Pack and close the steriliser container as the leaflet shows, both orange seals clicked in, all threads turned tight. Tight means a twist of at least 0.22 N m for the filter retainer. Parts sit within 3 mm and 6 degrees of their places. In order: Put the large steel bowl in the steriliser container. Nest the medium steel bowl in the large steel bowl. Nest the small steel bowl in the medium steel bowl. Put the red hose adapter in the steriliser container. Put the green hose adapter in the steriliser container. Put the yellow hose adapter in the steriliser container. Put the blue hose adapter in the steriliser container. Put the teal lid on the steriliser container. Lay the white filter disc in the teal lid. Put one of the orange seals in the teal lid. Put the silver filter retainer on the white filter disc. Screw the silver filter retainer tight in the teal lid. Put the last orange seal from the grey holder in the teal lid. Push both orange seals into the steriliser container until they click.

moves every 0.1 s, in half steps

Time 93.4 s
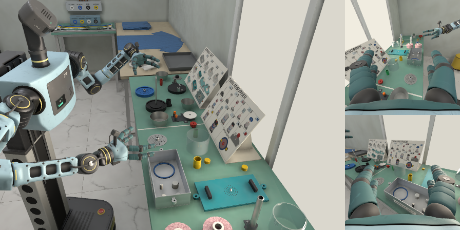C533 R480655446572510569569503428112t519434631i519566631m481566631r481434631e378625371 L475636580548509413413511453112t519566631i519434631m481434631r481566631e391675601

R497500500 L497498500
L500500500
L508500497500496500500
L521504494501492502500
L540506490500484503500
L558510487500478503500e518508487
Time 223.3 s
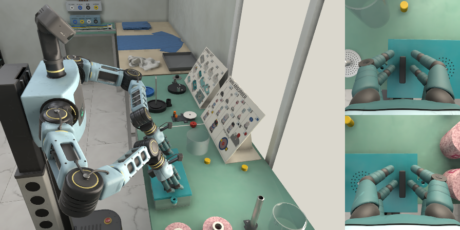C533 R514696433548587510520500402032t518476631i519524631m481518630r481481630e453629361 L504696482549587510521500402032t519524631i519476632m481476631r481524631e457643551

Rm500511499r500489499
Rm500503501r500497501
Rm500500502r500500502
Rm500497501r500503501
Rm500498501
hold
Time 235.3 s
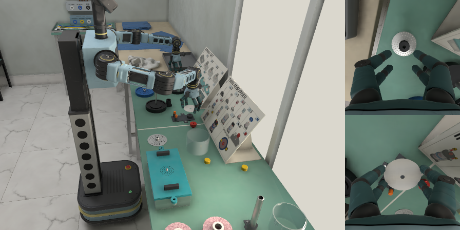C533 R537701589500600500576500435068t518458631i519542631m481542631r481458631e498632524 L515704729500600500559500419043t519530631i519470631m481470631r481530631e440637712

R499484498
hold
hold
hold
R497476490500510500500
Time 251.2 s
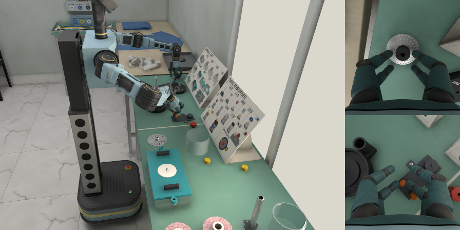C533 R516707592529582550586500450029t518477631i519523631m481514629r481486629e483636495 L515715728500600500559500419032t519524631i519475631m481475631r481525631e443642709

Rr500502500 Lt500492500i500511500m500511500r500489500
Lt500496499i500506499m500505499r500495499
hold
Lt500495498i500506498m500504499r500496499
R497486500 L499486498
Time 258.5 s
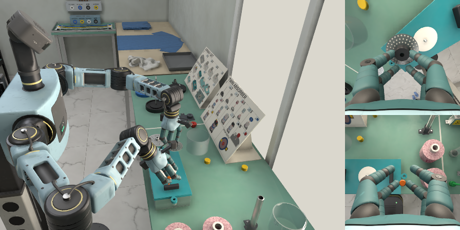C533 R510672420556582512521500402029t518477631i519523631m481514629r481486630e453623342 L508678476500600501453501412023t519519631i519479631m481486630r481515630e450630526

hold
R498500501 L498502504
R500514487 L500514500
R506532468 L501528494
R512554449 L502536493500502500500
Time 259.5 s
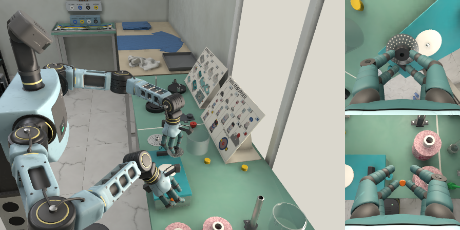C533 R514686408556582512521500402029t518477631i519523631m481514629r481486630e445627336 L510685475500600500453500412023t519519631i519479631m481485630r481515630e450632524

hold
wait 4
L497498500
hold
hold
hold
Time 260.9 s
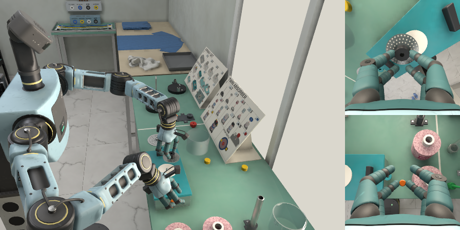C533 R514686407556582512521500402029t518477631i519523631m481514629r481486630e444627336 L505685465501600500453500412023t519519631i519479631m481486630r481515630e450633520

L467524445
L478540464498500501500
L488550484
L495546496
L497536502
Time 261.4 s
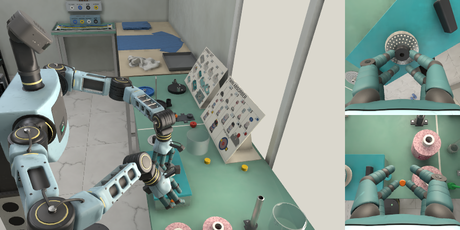C533 R514686407556582512521500402029t518477631i519523631m481514629r481486630e445627336 L501694458500600500453500412023t519519631i519479631m481486630r481515630e450637516

L498518501
hold
hold
Lt500497500i500508498
L498500501
L498500501500506500500t500496499i500510497m500502499r500498499
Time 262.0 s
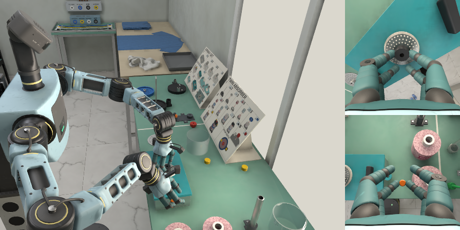C533 R514686407556582512521500402029t518477631i519523631m481514629r481486630e444627336 L501696459500600500453500412023t518519632i519479631m481485630r481515630e450638516

L502500506500538500500t500494498i500513496m500504498r500496498
L506498511500572500500m500505498r500495498
L510498513499598498500
L511500512499608498500
L513500510499610498500t500494498
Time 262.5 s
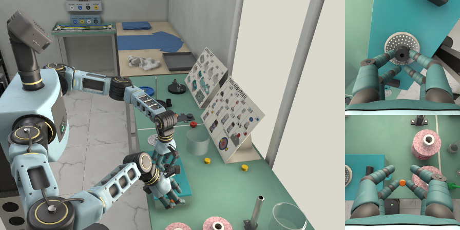C533 R514686407556582512521500402029t518477631i519523631m481514629r481486630e444627336 L503696460500600499415500447022t518518631i519480631m481490628r481510628e450637516

L514498509500610500500
L515498504502610499500
L516498501502610499500
L516498498500610500500
L515500496500604500500
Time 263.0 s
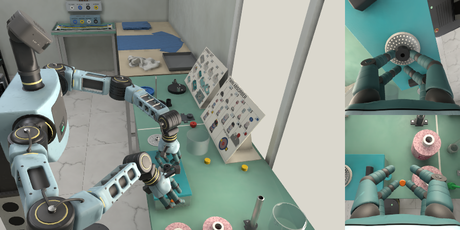C533 R514686407556582512521500402029t518477631i519523631m481514629r481486630e444627336 L507696461500600500407500536022t519519631i519481631m481490628r481510628e451634513

L509500498499572498500
hold
hold
L498498501500502500500
hold
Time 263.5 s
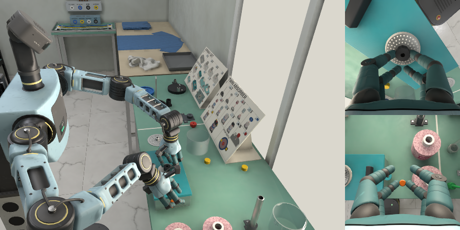C533 R514686407556582512521500402029t518477631i519523631m481514629r481486630e445627336 L508696460500600500418500557022t519520631i519481631m481490628r481510628e451634512

hold
Lt500494498i500508497
Lt500498499i500503499
Lt500501500i500499500m500499500r500501500
Lt500503500i500497500m500497500r500503500
Lt500505500i500495500m500494500r500506500
L497500502t500508500i500491500m500487502r500513502
Lt500505500i500494500m500487503r500513503
Lm500489503r500511503
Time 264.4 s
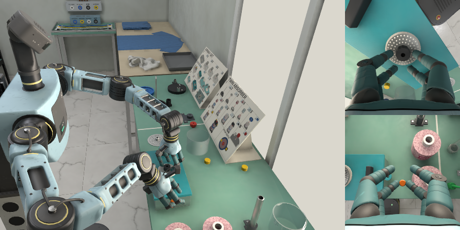C533 R514686407556582512521500402029t518477631i519523631m481514629r481486630e445627336 L508696460500600500418500557039t519528632i519473631m481480630r481520629e451634512

hold
Lm500496501
L497498502500492500500m500498500r500502500
L491498504500454500500
L482498506500410500500m500499500e498512514
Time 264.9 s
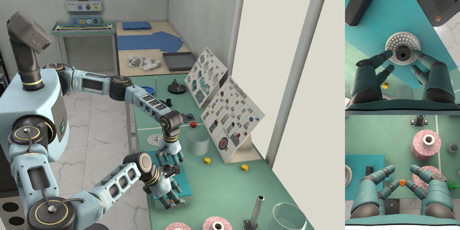C533 R514686407556582512521500402029t518477631i519523631m481514629r481486630e445627336 L508696461500600500413500550040t519528632i519472631m481473631r481527631e451634512

L476498505500380500500
L475498504500370500500
L477498500500366500500
L478498494500366500500
L479498488500364500500
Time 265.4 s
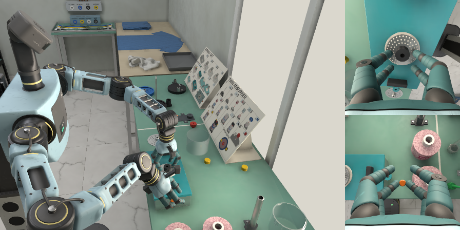C533 R514686407556582512521500402029t518477631i519523631m481514629r481486630e444627336 L504696461500600500410500457040t519528632i519472631m481473631r481527631e450636516

L480498487500366500500
L485498484500366500500
L488498481500366500500e497516482
L494498479500364500500
L497500480500364500500
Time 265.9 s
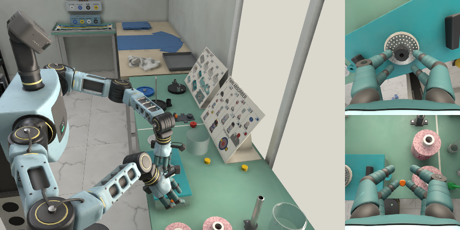C533 R514686407556582512521500402029t518477631i519523631m481514629r481486630e444627336 L501696457500600500491500400040t519528632i519472631m481473631r481527631e450639514

L503498480500366500500
L506498481499366498500
L511498484499366498500
L513498488500366500500
L517498492500366500500
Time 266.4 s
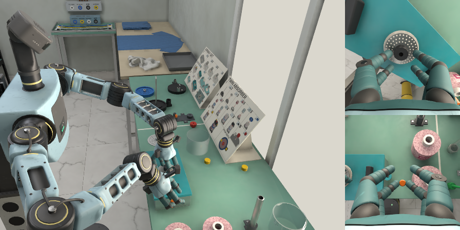C533 R514686407556582512521500402029t518477631i519523631m481514629r481486630e445627336 L503696452500600500581500441040t519528632i519472631m481473631r481527631e450640508

L516498495500366500500
L517498500500366500500
L518498504500366500500
L517498510500366500500
L517498512502364499500e496502481
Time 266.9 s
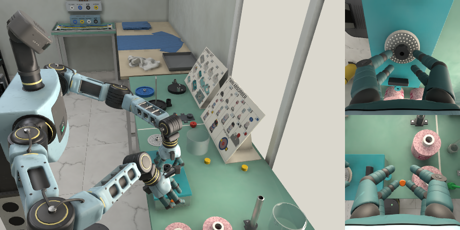C533 R514686407556582512521500402029t518477631i519523631m481514629r481486630e445627336 L508696452499600500592501539040t519528632i519472631m481473631r481527631e449639502

L513498518502364499500e496508488
L509498518500366500500
L506498521499366498500
L502498523500366500500
L498498524500366500500
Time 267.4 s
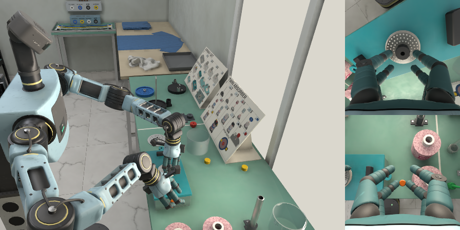C533 R514686407556582512521500402029t518477631i519523631m481514629r481486630e445627336 L511695456500600500513500599040t519528632i519472631m481473631r481527631e449641502

L490498520500374500500
L476500508500412500500
L464498492500454500500
L468500491
L482498493
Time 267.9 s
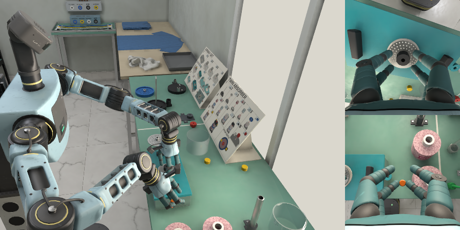C533 R514686407556582512521500402029t518477631i519523631m481514629r481486630e444627336 L506695457500600500455500589040t519528632i519472631m481473631r481527631e448646507

hold
hold
hold
hold
hold
Lt500494500i500505500m500505500r500495500
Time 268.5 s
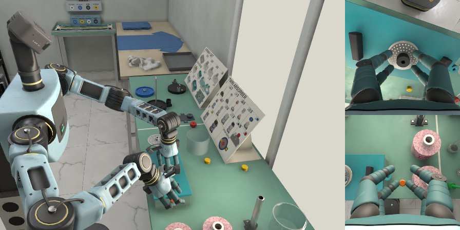C533 R514686407556582512521500402029t518477631i519523631m481514629r481486630e445627336 L506695456500600500455500589039t519528632i519472631m481473631r481527631e448646507

hold
Lt500498500i500502500m500502500r500498500
Lt500489496i500516495m500516495r500484495
L497500502t500499500i500502500m500501500r500499500
L495504504
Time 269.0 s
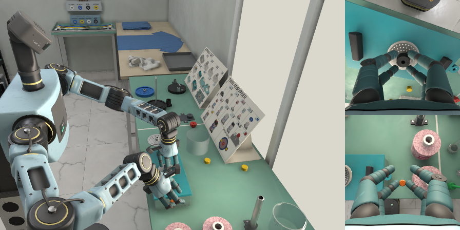C533 R514686407556582512521500402029t518477631i519523631m481514629r481486630e445627336 L506695456500600500455500589021t519519630i519482630m481482630r481518630e448646507

L495508504
L495512504r500503501
L497510502500524500500m500499500
L497506502500568500500
L498506501500606500500t500501500
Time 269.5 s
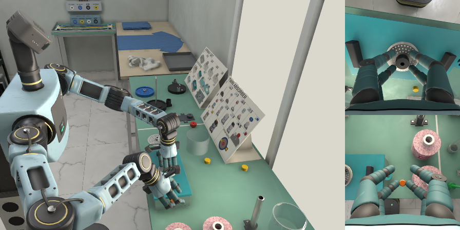C533 R514686407556582512521500402029t518477631i519523631m481514629r481486630e445627336 L505697457500600500477500597027t519521631i519478631m481478631r481522631e448646507

L498506501499628498500
L498506501499632498500
L498506501500634500500
L498506501500634500500i500499500
L498506501500634500500e500496500
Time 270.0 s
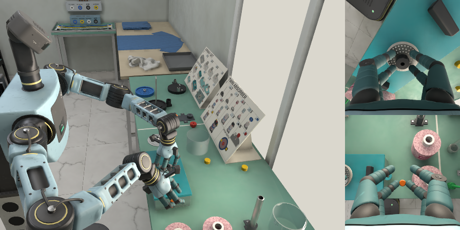C533 R514686407556582512521500402029t518477631i519523631m481514629r481486630e445627336 L505697457500600500562500579027t519522631i519479631m481478631r481522631e449643509

L498506501500634500500
L498506501500634500500
L498504501500634500500i500498501
L498504501500634500500t499501501m500499501
L498504501500634500500
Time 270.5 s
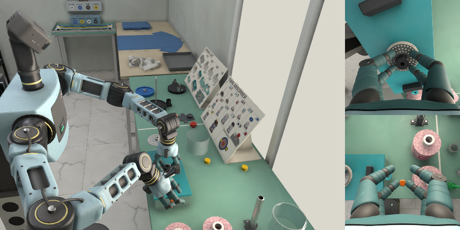C533 R514686407556582512521500402029t518477631i519523631m481514629r481486630e445627336 L506697457500600500598500479027t519521631i519478631m481478631r481522631e450641509

L497504502500634500500
L497506502500634500500t500502500
L496506501500634500500
L496506501500634500500
L498504501500634500500
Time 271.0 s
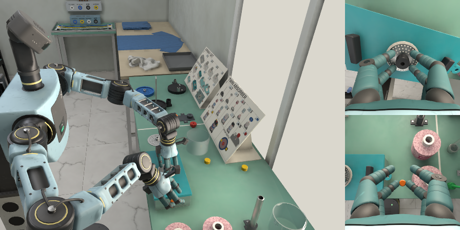C533 R514686407556582512521500402029t518477631i519523631m481514629r481486630e445627336 L506697457500600500533500406028t518523631i519478631m481479631r481522631e450638510

L498504501500634500500
L497504502500634500500
L497504502498634501500
L497504502500634500500m500498500
L497504502500634500500
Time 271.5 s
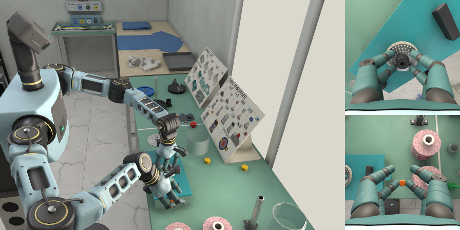C533 R514686407556582512521500402029t518477631i519523631m481514629r481486630e445627336 L506697457500600500437500422029t518523631i519478631m481478631r481522631e451636510

L497504502500634500500e499502498
L498504501500634500500t500500501m500499500
L498504501500634500500m500501500
L497504502500634500500
L497504502500634500500
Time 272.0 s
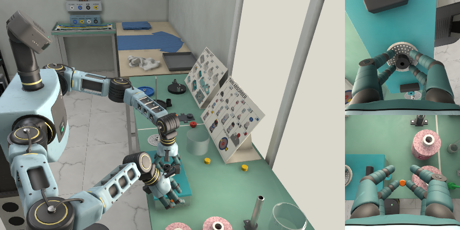C533 R514686407556582512521500402029t518477631i519523631m481514629r481486630e445627336 L505697457500600499401500513029t519522631i519477631m481478631r481522631e451635511

L497502502500610500500
L498496501500568500500t500501500i500501500
L498494501500504500500
L498494501502440499500
L497496502502394499500
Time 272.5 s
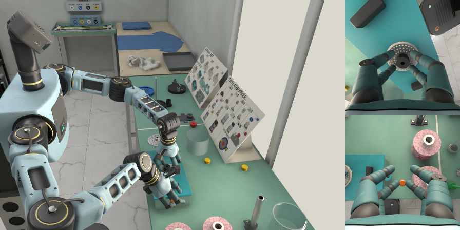C533 R514686407556582512521500402029t518477631i519523631m481514629r481486630e445627336 L506696457500600500404500529029t519523631i519478631m481478631r481522631e451634511

L497498502500374500500
L497498502500368500500
R498500501 L497498502500366500500t500499500
L497498502500366500500e498514494
L497498500499366498500
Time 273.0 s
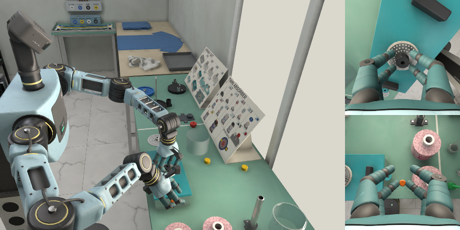C533 R514686407556582512521500402029t518477631i519523631m481514629r481486630e445627336 L506696457500600500425500434028t519522631i519478631m481478631r481522631e451636511

L497500500499366498500
L497500502500368500500
L497500502500368500500
L497498502500368500500
L496498501500366500500
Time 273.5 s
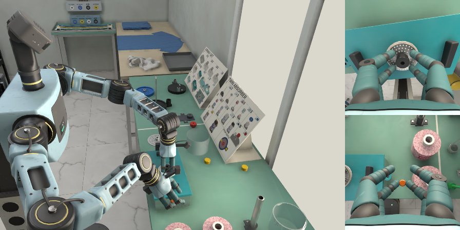C533 R514687407556582512521500402029t518477631i519523631m481514629r481486630e445627336 L506696457500600500517500401028t519522631i519478631m481478631r481522631e450638510

L497498502500366500500
L497500502500366500500
L498500501500366500500
L497500500500368500500
L497498502500368500500
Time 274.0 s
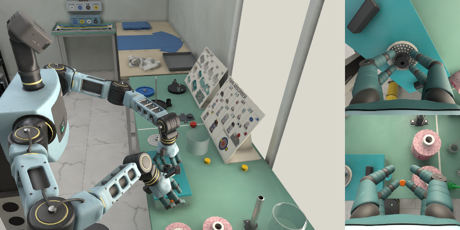C533 R514686407556582512521500402029t518477631i519523631m481514629r481486630e445627336 L506696457500600500593500463028t519522631i519478631m481478631r481522631e450639510

L497498502500368500500e497514492
L497498502500366500500
L497500500500366500500
L497500502500366500500
L497498502500366500500
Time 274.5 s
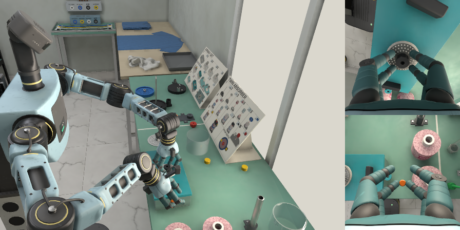C533 R514687407556582512521500402029t518477631i519523631m481514629r481486630e445627336 L506696457500600500580500560028t519522631i519478631m481478631r481522631e449642509

L497498502500368500500
L497498502500368500500
L497500502500368500500
L498498501500366500500
L497500500500366500500e492518486
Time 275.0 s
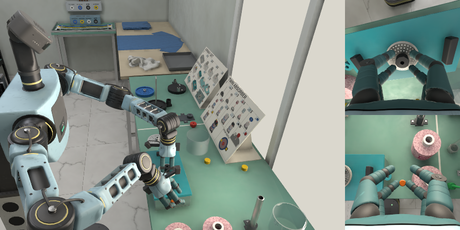C533 R514686407556582512521500402029t518477631i519523631m481514629r481486630e445627336 L506696457500600500490500600028t519522631i519478631m481478631r481522631e448644508

L496502501500390500500
L496508501500434500500
L497510502499498498500
L497508502499562498500
L498506504500608500500
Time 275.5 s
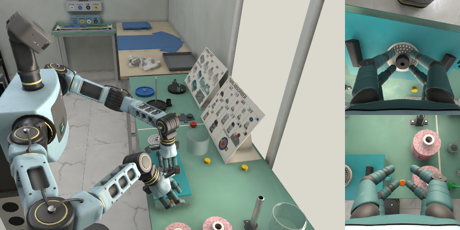C533 R514686407556582512521500402029t518477631i519523631m481514629r481486630e445627336 L505697457500600500474500597027t519521631i519478631m481478631r481522631e448646508

L500506503500628500500t500501500
L500506503500634500500
L498506501500636500500
L498506501500636500500
L498506501499636498500t500501500
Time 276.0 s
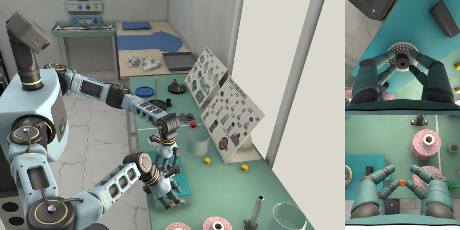C533 R514686407556582512521500402029t518477631i519523631m481514629r481486630e445627336 L505697457500600500568500574027t519522631i519478631m481478631r481522631e449643508

L498506501499636498500m500499500
L498506501499636498500
L498506501502636499500r500499500
L498506501500636500500
L498506501500636500500
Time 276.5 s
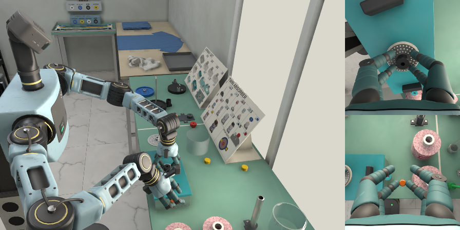C533 R514686407556582512521500402029t518477631i519523631m481514629r481486630e445627336 L505697457500600500598500481028t519522631i519478631m481478631r481522631e450640509

L498506501499636498500
L498504501499612498500
L498504501500568500500
L498504501500530500500
Lr500499501
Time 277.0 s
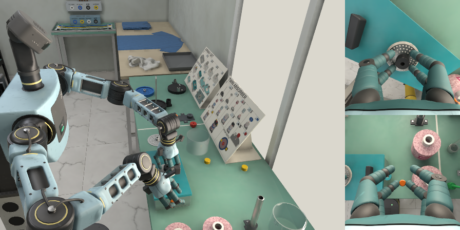C533 R514686407556582512521500402029t518477631i519523631m481514629r481486630e445627336 L506697457500600500570500429028t519522631i519477631m481478631r481522631e450638510

hold
hold
L497506502500546500500
L497506502500592500500i500501499e499504498
L497506502500626500500
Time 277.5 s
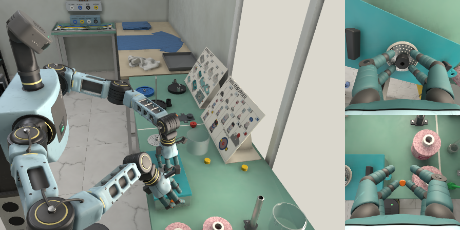C533 R514686407556582512521500402029t518477631i519523631m481514629r481486630e445627336 L506697457500600500543500410029t519522631i519478631m481478631r481521631e450638510

L497506502500634500500r500501500
L497504502500636500500
L497504502502636499500
L497504502500636500500t500499500
L497504502500636500500
